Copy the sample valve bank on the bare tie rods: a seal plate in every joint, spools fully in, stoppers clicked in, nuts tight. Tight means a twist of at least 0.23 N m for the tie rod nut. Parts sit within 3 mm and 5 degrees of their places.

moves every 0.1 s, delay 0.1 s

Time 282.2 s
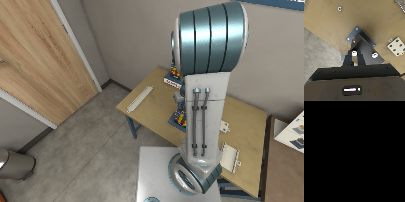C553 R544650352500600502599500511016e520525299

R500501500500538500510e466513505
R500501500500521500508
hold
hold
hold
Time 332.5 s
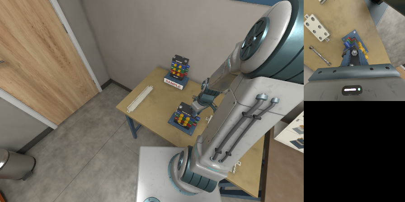C553 R563651338500600499417500445024e546520290

R501500500500480500500
hold
R501500500500499500500
hold
hold
R500500500500516500500
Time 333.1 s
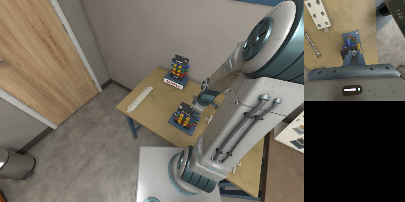C553 R563651338500600499433499426016e547520290

R500500500500533500500
R500500500500547500500
R500500500500554500500
R500500500500557500500
R500500500500557500500
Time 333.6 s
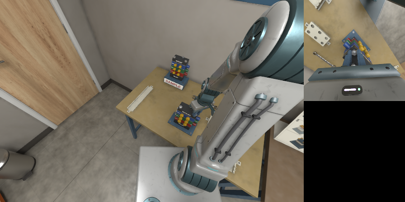C553 R563651338499600499403499476016e546520290

R500500500500557500500
R500500500500557501500
R499500500500557501500
R499500500500557501500
R499500500500557501500
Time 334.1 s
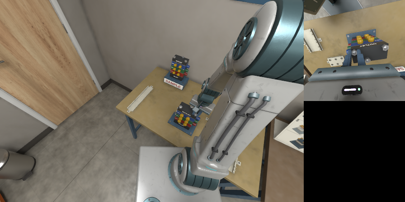C553 R563651338500600500429500570016e544520291

R499500501500558501500
R499500501500558501500
R499500501500557501500
R499500501500557500500
R499500501500557500500
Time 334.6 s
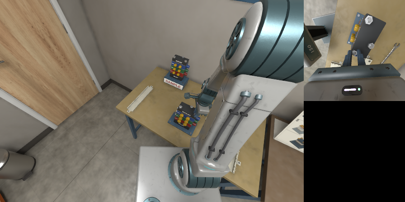C553 R563651338500600500523500597016e541521292

R499500501500558500500
R499500501500557500500
R500500501501557500500
R500500501501556500500
R500500501500548500500
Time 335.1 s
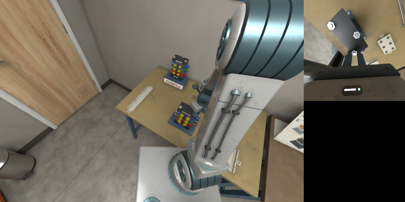C553 R563651338501600500591499542016e537521293

R500500501500537501500
R500500501500522500500
hold
hold
hold
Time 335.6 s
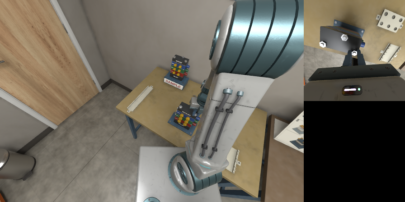C553 R563651338501600500598499480016e535521294

R500500501501502500512
hold
R500500501500501500500
hold
R500495500
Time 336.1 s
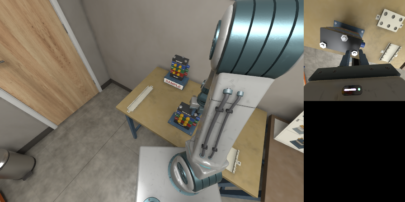C553 R563651339501600500598499479028e535521294

R500486498
R504475494500500500522
R509467486
R514464480
R516467477
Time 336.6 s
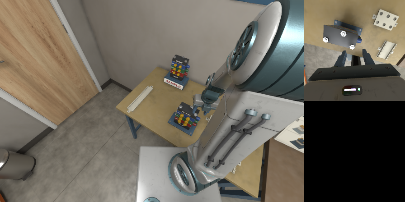C553 R566640335501600500598499479050e538518282

R516472478500500500500
R514477481e511501461
R511482485e504502472
R507487490
R504493494
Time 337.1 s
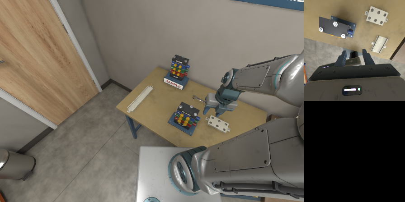C553 R573627325501600501598499479050e546517259

R502497497
hold
hold
hold
hold
